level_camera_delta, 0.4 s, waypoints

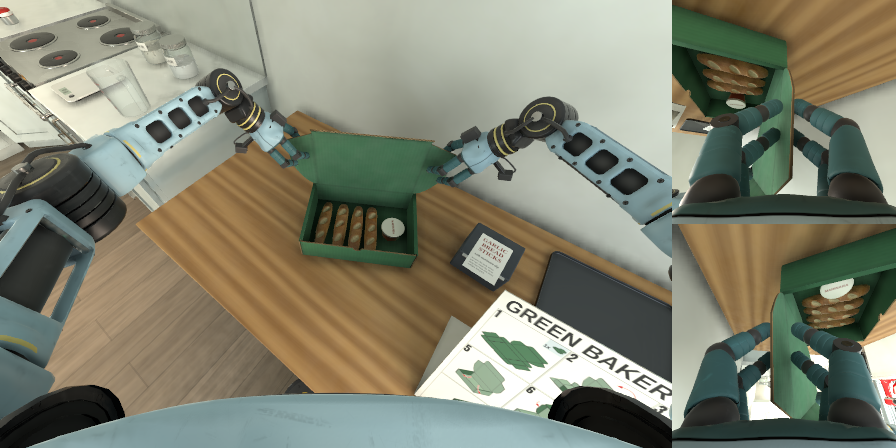R 244 457 461, -52 80 29, -45 3 -89, 17, tips 19 -18 130, 19 15 130, -19 16 130, -19 -16 130. L -92 458 511, 58 80 12, -17 -2 99, 7, tips 19 14 130, 19 -9 128, -19 -11 129, -19 10 128. Base. Head 0 56. Camera 642, 0 83 56, 100 0 0

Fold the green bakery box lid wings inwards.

R489502480491568512483t500504499i500494498m500494498r500506499 L505502478488432491512t500503502i500492503m500492503r500507503 B500500500 E503500
